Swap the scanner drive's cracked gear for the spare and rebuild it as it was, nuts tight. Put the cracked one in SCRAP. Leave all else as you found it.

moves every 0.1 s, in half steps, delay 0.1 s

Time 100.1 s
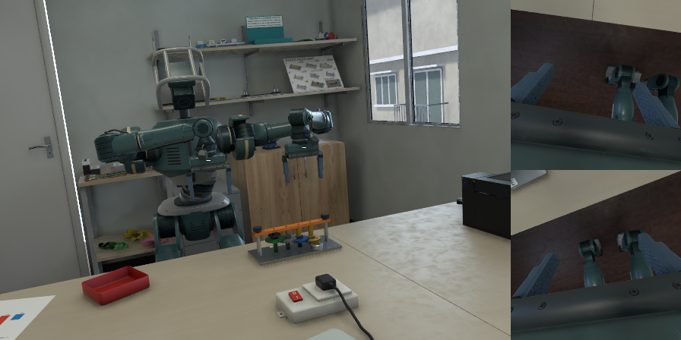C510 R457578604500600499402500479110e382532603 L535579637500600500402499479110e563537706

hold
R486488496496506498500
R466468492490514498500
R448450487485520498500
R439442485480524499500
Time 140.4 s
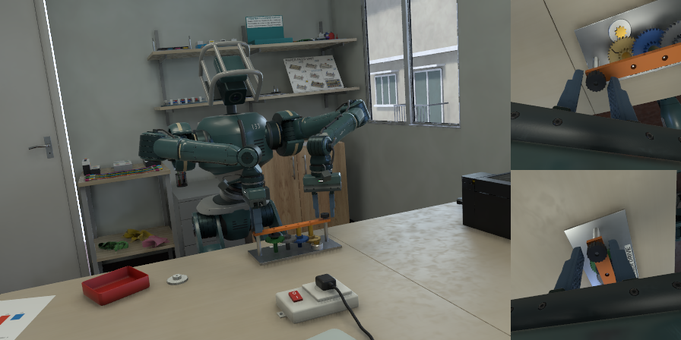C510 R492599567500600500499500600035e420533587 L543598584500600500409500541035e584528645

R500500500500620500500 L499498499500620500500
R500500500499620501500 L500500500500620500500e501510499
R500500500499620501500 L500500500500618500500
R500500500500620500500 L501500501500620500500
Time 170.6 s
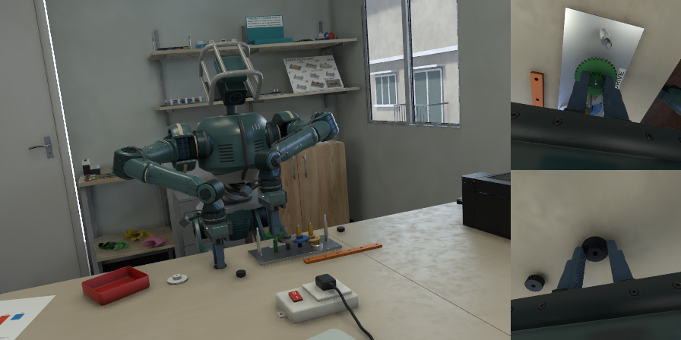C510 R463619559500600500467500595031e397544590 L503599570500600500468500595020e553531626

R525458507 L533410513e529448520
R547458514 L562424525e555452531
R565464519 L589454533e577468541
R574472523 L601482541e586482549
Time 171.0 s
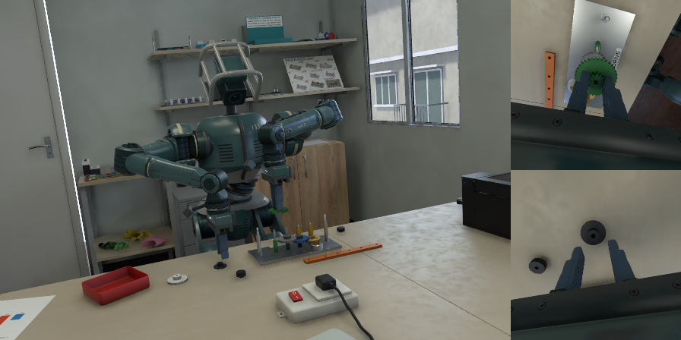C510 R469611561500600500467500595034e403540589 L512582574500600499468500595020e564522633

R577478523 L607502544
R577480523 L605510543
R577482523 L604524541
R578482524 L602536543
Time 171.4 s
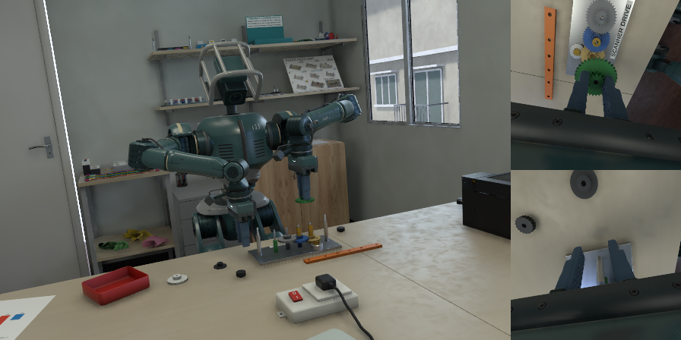C510 R485606566500600500467500595034e416539587 L534582583499600499468500595020e582523645

R576480526 L594550539e561522556
R576480526 L586564536e550524550
R577482523 L568582528
R572484521 L551594521
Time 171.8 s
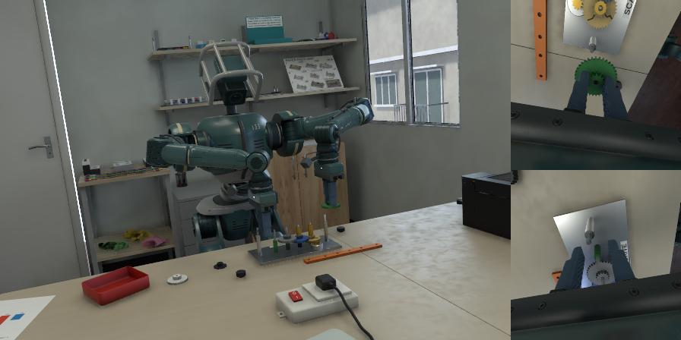C510 R501602571500600500467500595034e430537587 L553594591500600500468500595020e593529655

R561486518 L530592513
R547488514 L514578506
R526492509 L504546502
L500516500
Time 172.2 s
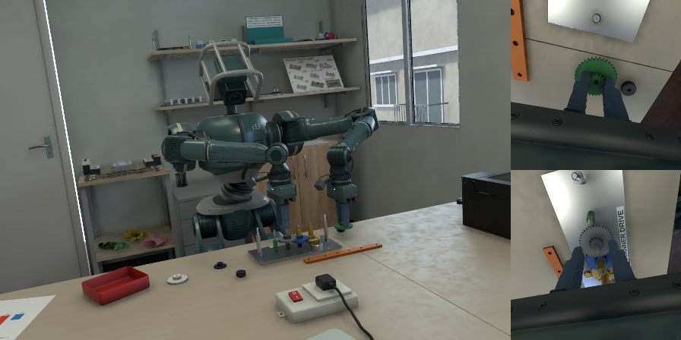C510 R513599575500600500467499595034e440537589 L559612593500600500468500595020e595537656

hold
hold
R499508499 L501510501e499498499
R499518499 L501522501e497500497
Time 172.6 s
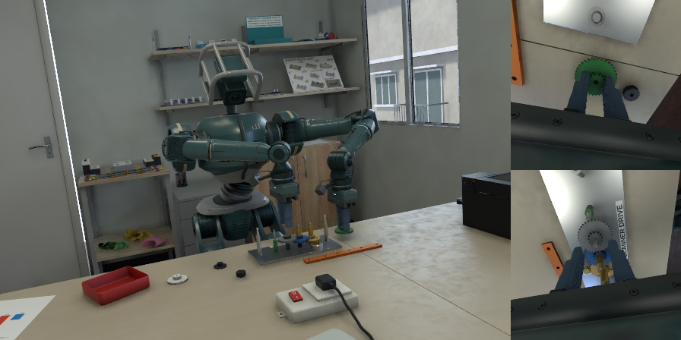C510 R513599575500600500467500595034e439537588 L559613593500600500468500595020e595537656

R499540499 L500526500e496510493
R499554501 L500522500e497512494
R499540501 L499514499
R499520501 L500508500
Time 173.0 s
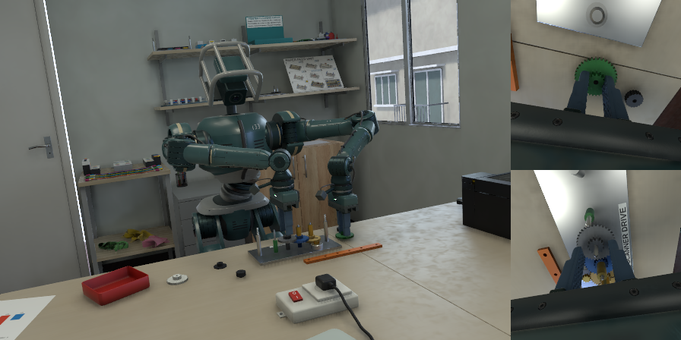C510 R513608575500600501467499595034e440541588 L559618593500600500468500595020e595539655

R501504499 L500502500
hold
hold
R500500500500502500481 L500500500500500500513
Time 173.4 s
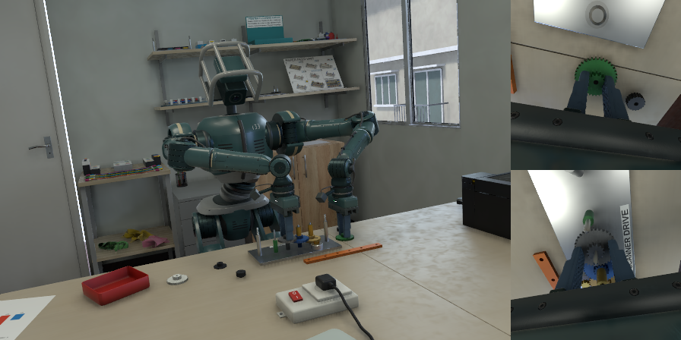C510 R513609575500600500467500595034e440542588 L559618593500600500468500595020e595539655

hold
hold
hold
hold
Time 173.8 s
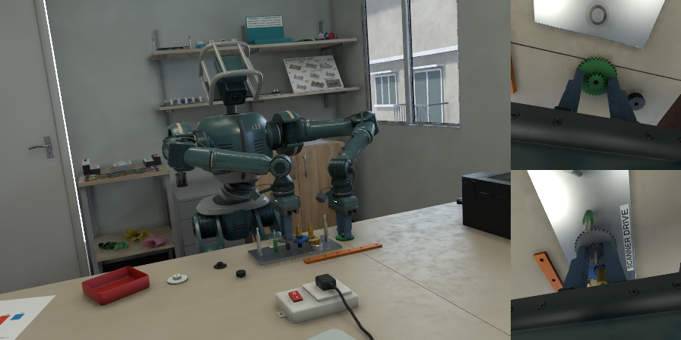C510 R513609575500600500468500595020e440542588 L559618593500600500468500595033e595539655

hold
R500496500500500500494 L500496500
R500476500 L500484500
R500452500 L500466500500500500495
R500430500 L499444499
R499420499 L497430497
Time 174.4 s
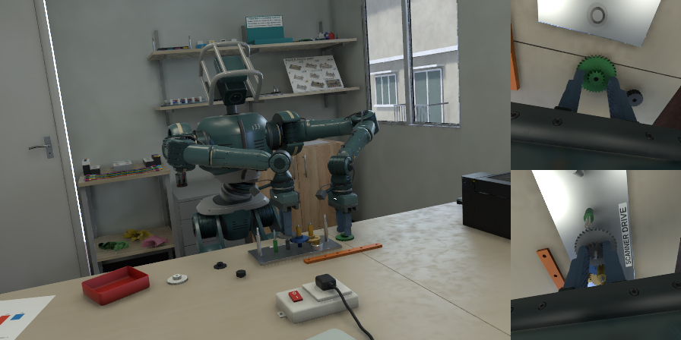C510 R513600575500600500468500595019e439537588 L559612593500600500468500595028e595536656

R486412491 L488424492
R470414481 L475428487e486462491
R442442466 L456438480
R421480453 L443452476
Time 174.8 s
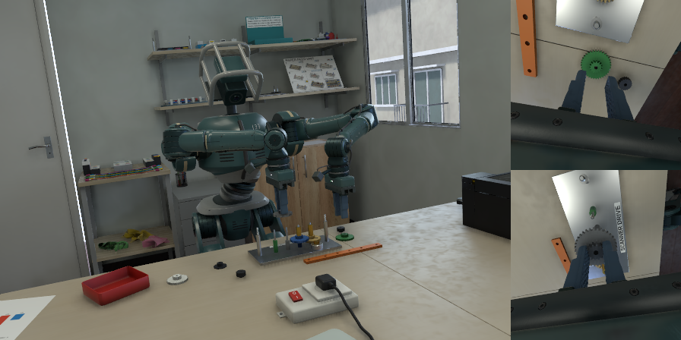C510 R509585572500600500468500595019e433530588 L556598591500600500468500595028e593529654

R410514447500500500500 L432472469
R411534448e427512496 L425488467
R419554454 L425502467
R430566461 L425510467e448502450
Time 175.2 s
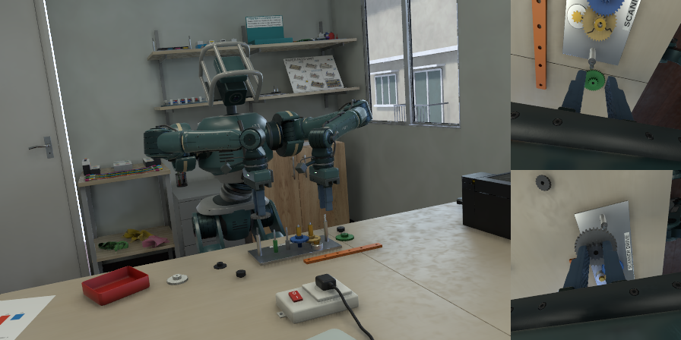C510 R489590560500600500468500595019e418532587 L539593584500600500468500595028e583528644

R445584469 L427518469e443502451
R457592476 L431520471
R475588487 L442520474
R489570494 L456516480
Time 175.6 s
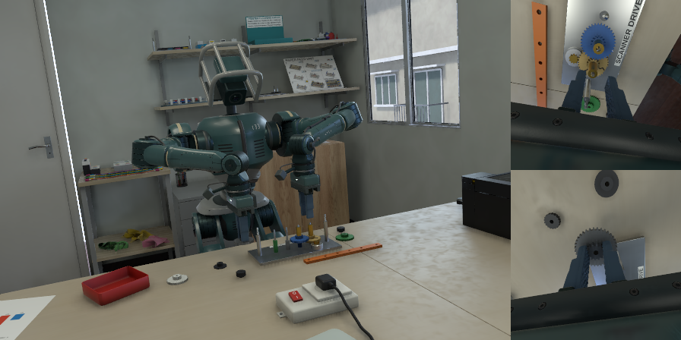C510 R480606555500600500468500595019e412541587 L526596579500600500468500595028e572530635

R499540499 L475508490
R500514500
R500500500 L500500500
hold
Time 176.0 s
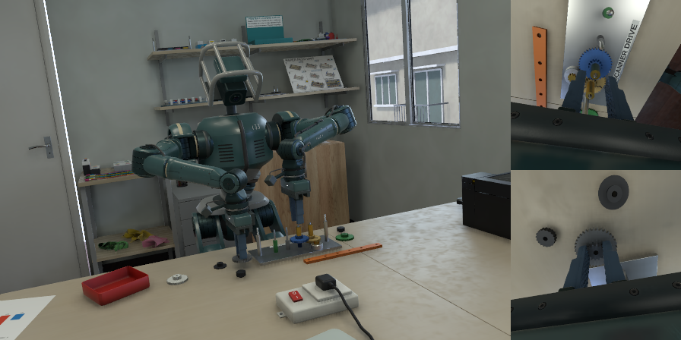C510 R480613555500600500468500595019e413544587 L522598577500600500468500595028e570530634

R500502500 L500504500
R500512500 L501516499
R500522500 L501530499
R500524500 L500534500
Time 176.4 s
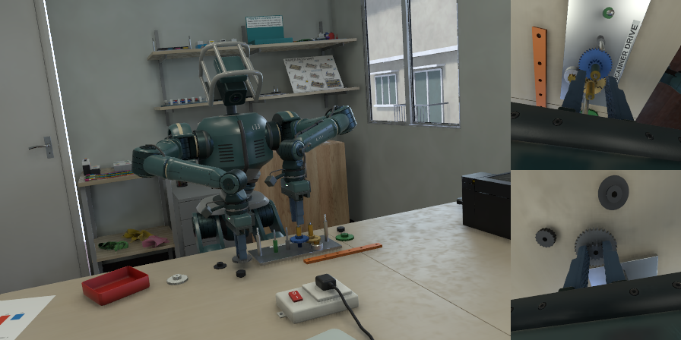C510 R480615555500600500468500595019e413545587 L522600577500600500468500595028e570532633

R500522500 L500528500
R500514500 L500518500
R500508500 L500510500
L500504500
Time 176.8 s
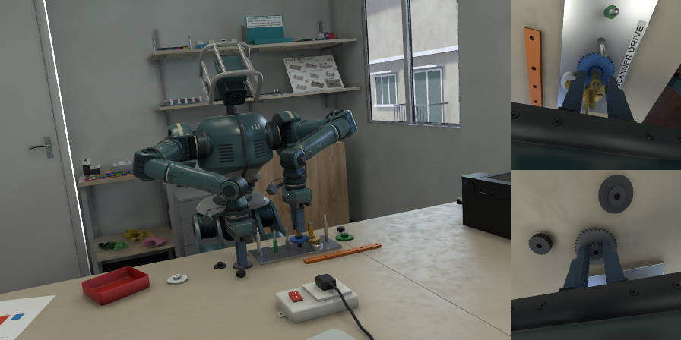C510 R480618555500600500468500595019e413546587 L522605577500600500468500595028e569535633

R500502500
R500502500500500500513 L500500500500500500482
hold
hold
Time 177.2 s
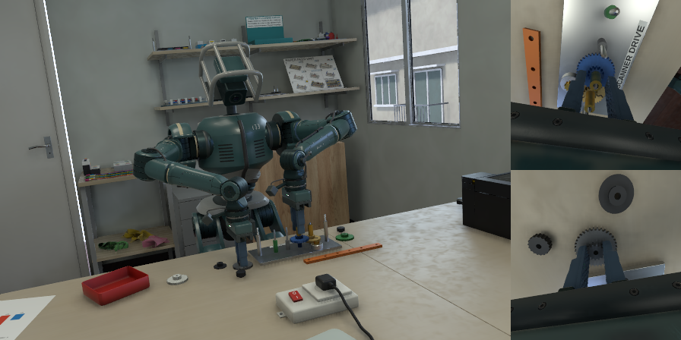C510 R480619555500600500468500595028e413547587 L522606577500600500468500595023e569535633

hold
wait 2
R500496500 L500496500500500500495
R500480500 L500478500
R501458499 L500456500e497470503
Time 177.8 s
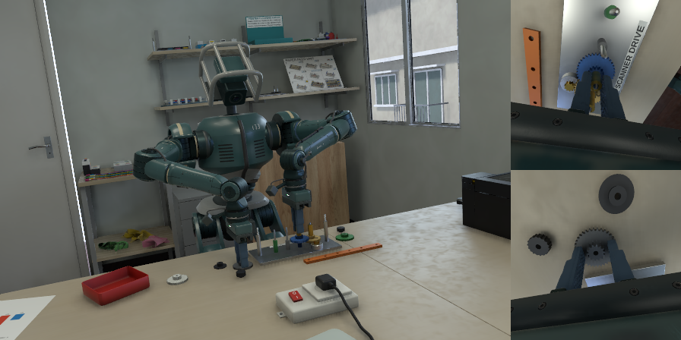C510 R480618555500600500468500595032e413546587 L522605577500600500468500595014e570534633

R503434500 L501434499e500464506
R505418503 L506424500e502462509
R518412508 L530430500
R534420518 L558448502
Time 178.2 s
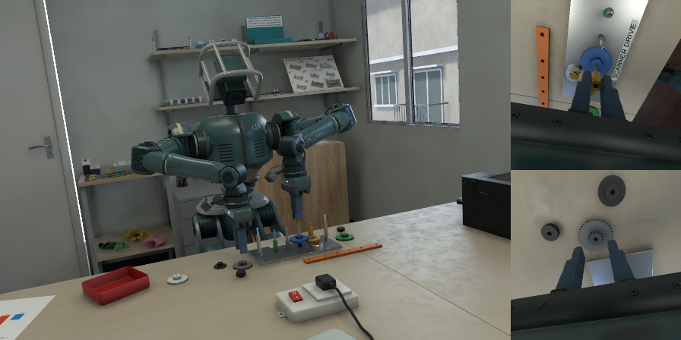C510 R480604555500600500468500595032e413538587 L523591577500600500468500595014e571526635

R555440529 L583482503
R570460537 L593514505
R580482541 L596536505501500499500e545516532
R582496544 L593544505
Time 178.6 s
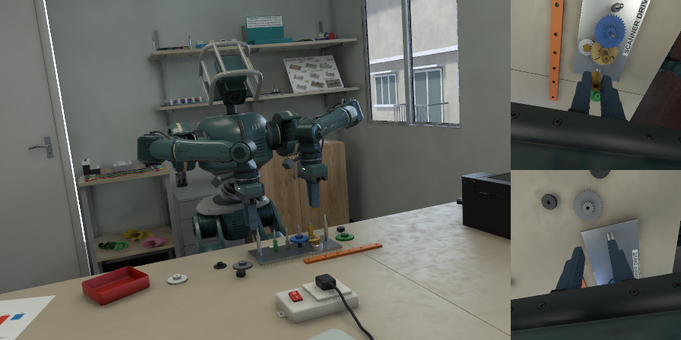C510 R492592561500600500468500595032e423534587 L540589578500600500468500595014e581528642

R582508544e569496505 L593546505
R581516543 L590548505
R580522541 L588556505
R576526540 L578562506
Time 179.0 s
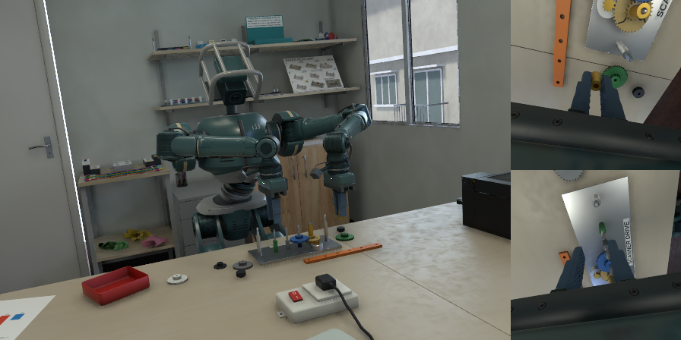C510 R510594571500600500468500595032e438535588 L559599578500600500468500595014e588534648

R566524535 L556562503
R552520528 L535556503e507524505
R527510516 L514534501e501510501
R508504506
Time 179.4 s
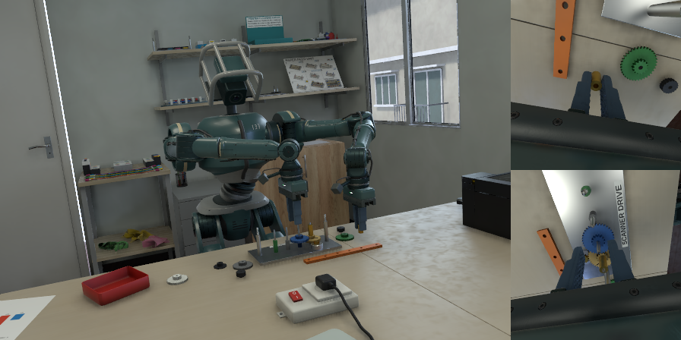C510 R522599578500600500468500595032e448537591 L570611579500600500468500595014e590539650

hold
hold
R500524500 L500512500
R500548500 L501522501
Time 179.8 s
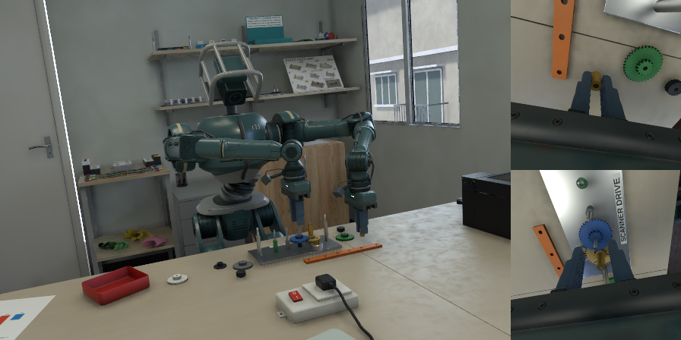C510 R522599578500600500468500595032e448538591 L570612579500600500468500595014e590539649

R500556500 L501526501
R500544500 L500520500
R500528500 L499514499
R500514500 L500510500
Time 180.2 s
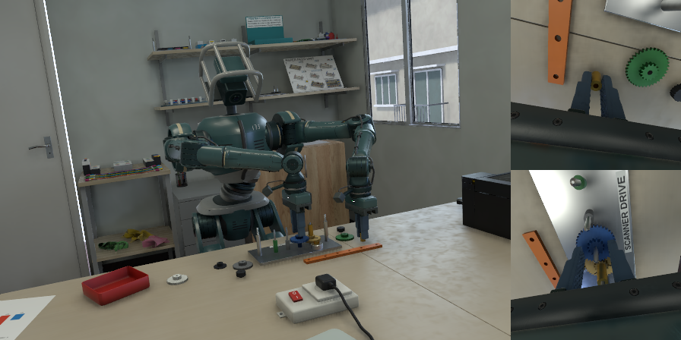C510 R522610578500600500468500595032e449543591 L570617579500600500468500595014e590542649

R501504499
hold
hold
R500500500500498500482 L500502500500500500514
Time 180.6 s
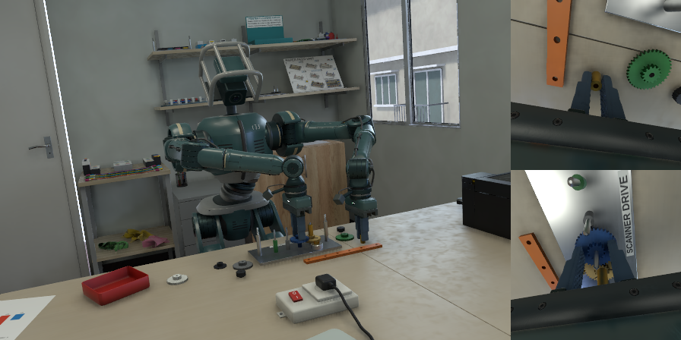C510 R523611578500600500468500595032e449544591 L570617579500600500468500595014e590542649

hold
hold
hold
hold
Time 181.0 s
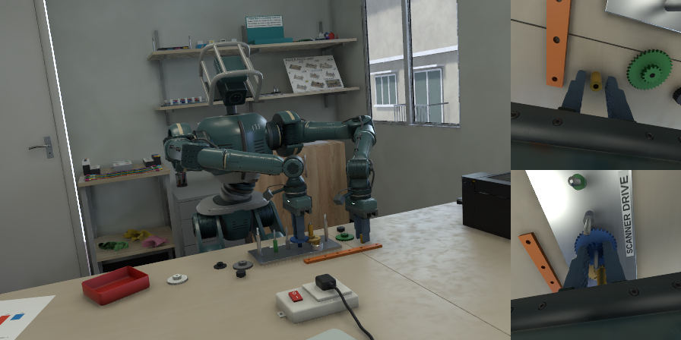C510 R523611578500600500467500595020e449544591 L570617579500600500468500595028e590542649

hold
R500496500500500500494 L500498500
R500474500 L500484500
R500450500 L499468501
R500430500 L493450501
R497420500 L483440499e497466500
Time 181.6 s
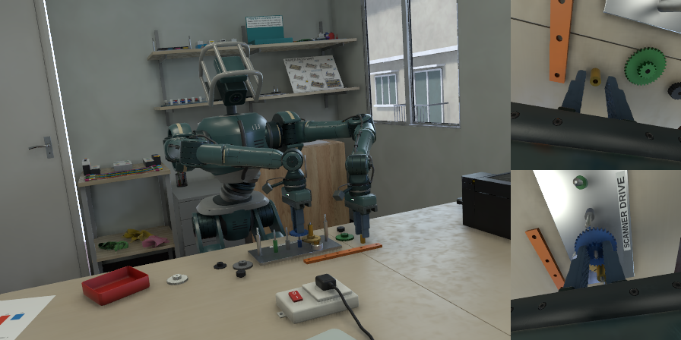C510 R523602578500600500467500595019e448539591 L570612579500600500468500595028e590539650

R489410499 L469436498
R472414501 L452440500
R439454501 L439448501
R411506502 L433456500
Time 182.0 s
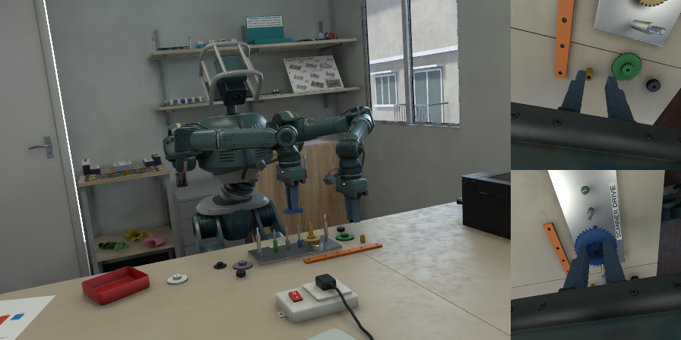C510 R516586578500600500467500595019e441531590 L561599579500600500468500595028e588533648

R397544501 L429464499
R399558504 L426470501e474476480
R402562504 L423476501
R405564505 L423482501
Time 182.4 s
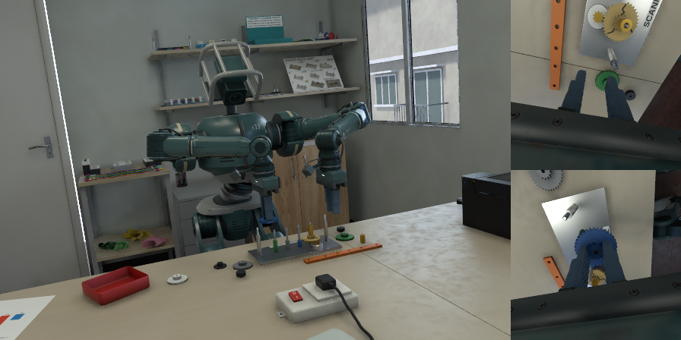C510 R495597578500600500467500595019e420535587 L545592580500600500468500595028e583528644

R406566503e415518506 L425500500
R408564502e419522511 L433516500
R418554501e424520514 L455532500
R433544503 L477536502
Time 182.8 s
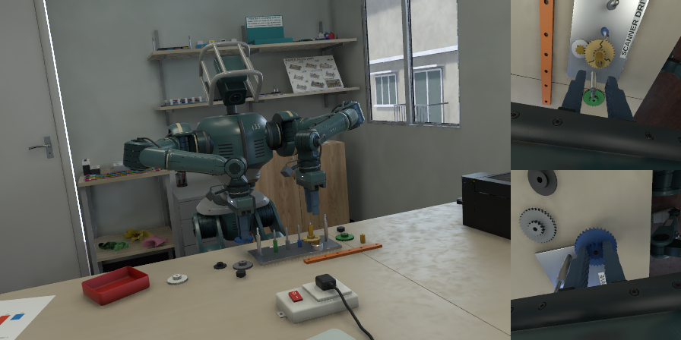C510 R476610578500600500467500595019e403540589 L532595580501600500468500595028e577529639

R462526502 L493526501
hold
hold
hold
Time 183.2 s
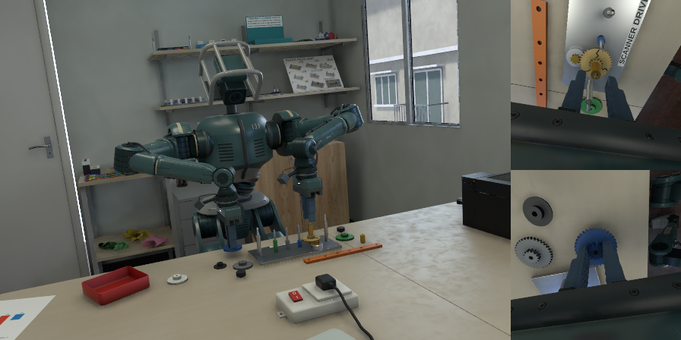C510 R472613579500600500467500595019e399541590 L531598580500600500468500595028e577530638

hold
R501510499 L500516500
R503522500500502500500 L500530500
R501526501 L500536500
R500520500 L500528500
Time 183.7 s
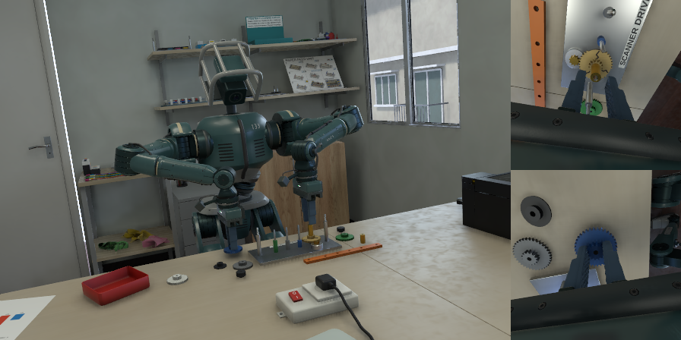C510 R472616579500600500468500595019e400543590 L531602580500600500468500595028e577533638

R499514499 L499518501
R499508499 L500510500
R500504500
hold
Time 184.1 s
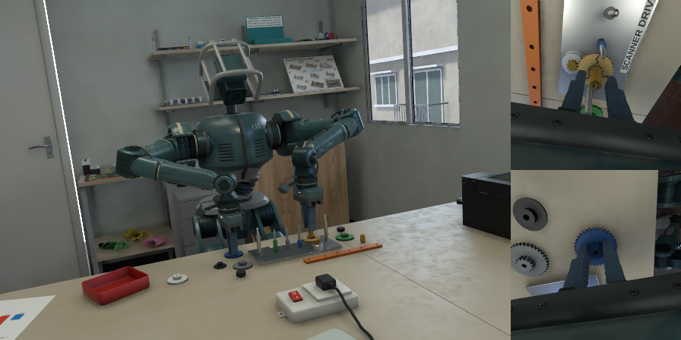C510 R472619578500600500468500595019e400544590 L531606580500600500468500595028e576534637

hold
R500500500500500500513 L500500500500500500482
hold
hold
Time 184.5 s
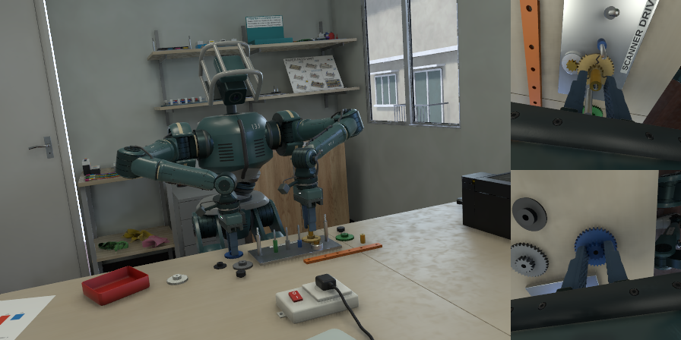C510 R472619579500600500468500595032e400544590 L531606580500600500468500595016e576534637

hold
R500496500 L500496500
R500474500 L500476500
R506448500 L500454500500500500495e501472507
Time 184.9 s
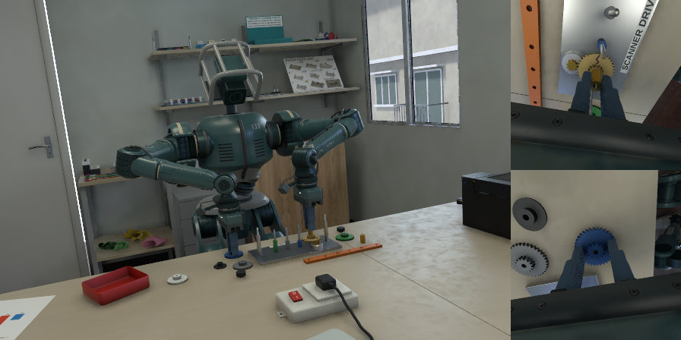C510 R472617579500600500468500595032e399543590 L531604580500600500468500595014e577534637

R530428500 L501432499e500462508
R555424502 L504424502e502462511
R579436502 L521420505e513462521
R596456503 L542430514
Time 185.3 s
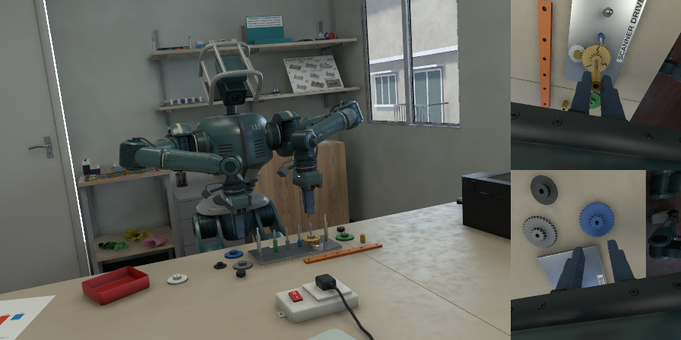C510 R484601579500600500468500595032e407537588 L534587581500600500468500595014e578526640

R607474503 L568460522
R610486503 L590492529
R609494502e606496505 L600510534e559508560
R609498502 L601514536e555508561
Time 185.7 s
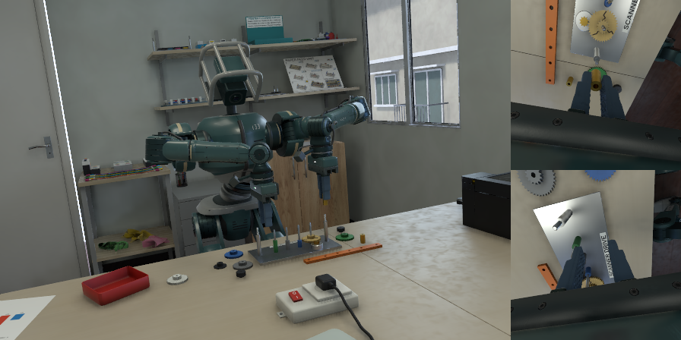C510 R505598580499600500468499595032e430535587 L550585586500600500468500595014e588525651

R609500502 L600514534e549510561
R607504503 L597516534
R595504504 L585514529
R575502503 L567510524
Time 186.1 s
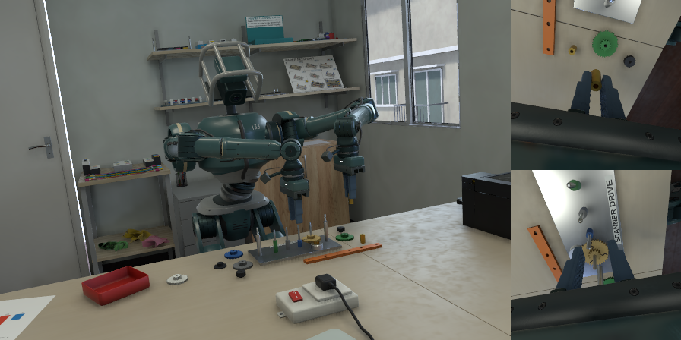C510 R526599581499600501468499595032e452537593 L570588593500600500468500595014e598528663

R543502500 L539506514
hold
L501500499
hold
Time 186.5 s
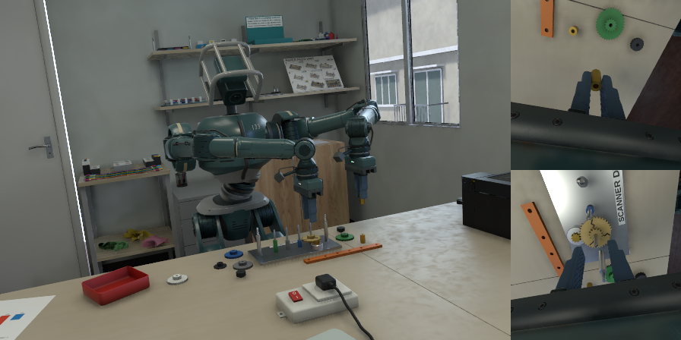C510 R532599581500600500468500595032e458538595 L575588595500600500468500595014e599529666

hold
R500508500
R497518500
R497542500
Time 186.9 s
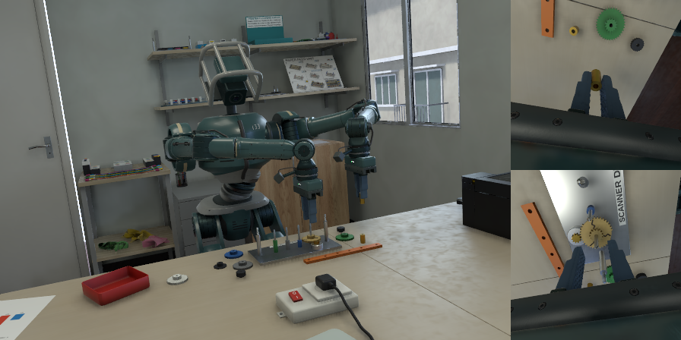C510 R532601581500600500468500595032e458539595 L575588595500600500468500595014e599529666

R500558500
R501556501
R500538500
R500522500
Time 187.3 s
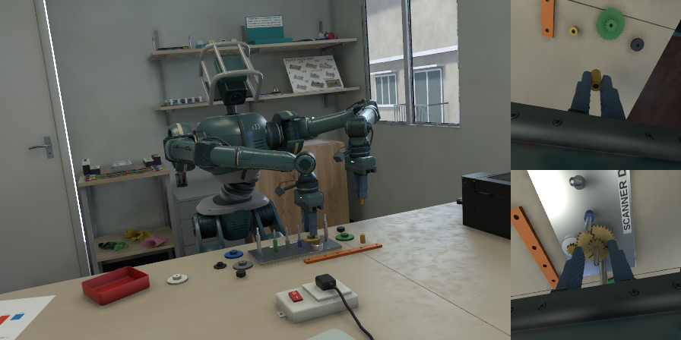C510 R532611581500600500468500595032e458545595 L575588594500600500468500595014e599529666

R500512500499498499482
hold
R499500499500500500500
hold
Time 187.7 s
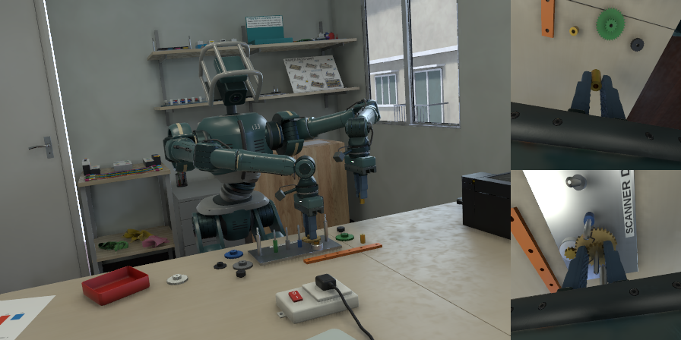C510 R532612581500600500468500595020e458545595 L575588594500600500468500595014e599529666

R500496500
R500474500
R500448500500500500494
R500428500
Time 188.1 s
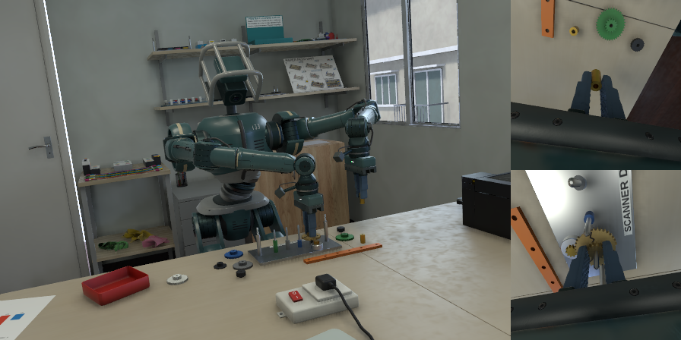C510 R532607581500600500468500595019e458543595 L575588594500600500468500595014e599529666

R499418499
R495400497
R482386492
R444402480
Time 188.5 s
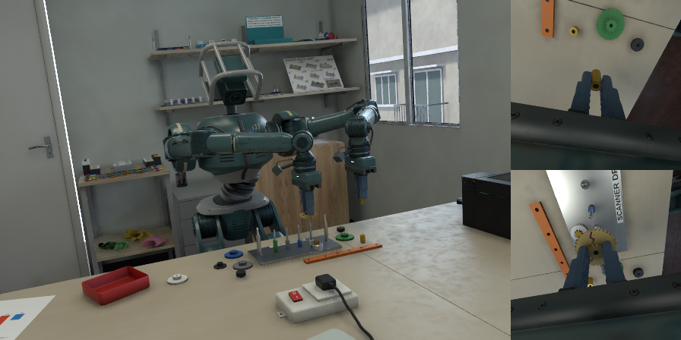C510 R530587580500600500468500595019e456532595 L575588594500600500468500595014e599529666

R407430468
R379464458
R372488456
R369506456
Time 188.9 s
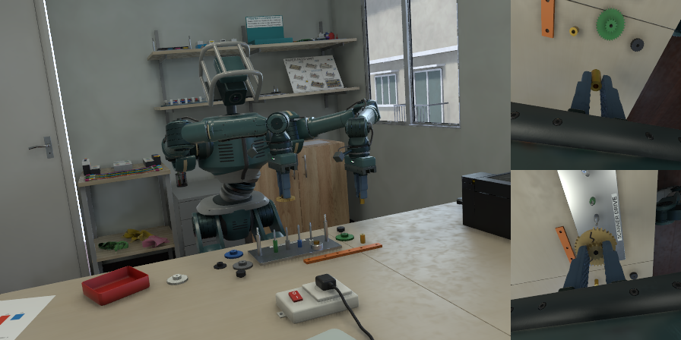C510 R508577572501600500468501595019e434527589 L575588594500600500468500595014e599529666

R368516454
R368522454
R368522454e389510511
R369520456
